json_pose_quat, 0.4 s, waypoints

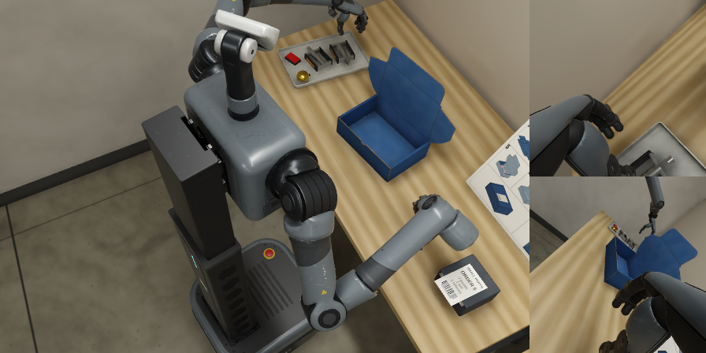R 392 -321 952, 16 3 -99, 36 93 9, 50, tips 17 14 124, 27 80 125, 6 80 125, -16 80 121. L 709 397 938, -1 -2 -100, -95 33 0, 50, tips 16 -14 123, 27 -80 124, 6 -80 125, -16 -80 121. Base. Camera -283 -661 2219, 27 47 -84, 83 -55 -5
{"right": {"position": [0.392, -0.321, 0.952], "rotation": [0.078, 0.188, 0.979, 0.030], "gripper": 0.050, "thumb": [0.017, 0.014, 0.124], "index": [0.027, 0.080, 0.125], "middle": [0.006, 0.080, 0.125], "ring": [-0.016, 0.080, 0.121]}, "left": {"position": [0.709, 0.397, 0.938], "rotation": [0.008, 0.581, -0.814, 0.006], "gripper": 0.050, "thumb": [0.016, -0.014, 0.123], "index": [0.027, -0.080, 0.124], "middle": [0.006, -0.080, 0.125], "ring": [-0.016, -0.080, 0.121]}, "base": [0.000, 0.000, 0.000]}

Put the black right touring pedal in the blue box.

{"right": {"position": [0.392, -0.321, 0.951], "thumb": [0.017, 0.013, 0.124]}, "left": {"position": [0.709, 0.396, 0.938], "gripper": 0.057, "thumb": [0.016, -0.007, 0.124], "index": [0.027, -0.087, 0.125], "middle": [0.006, -0.085, 0.125], "ring": [-0.015, -0.073, 0.119]}}
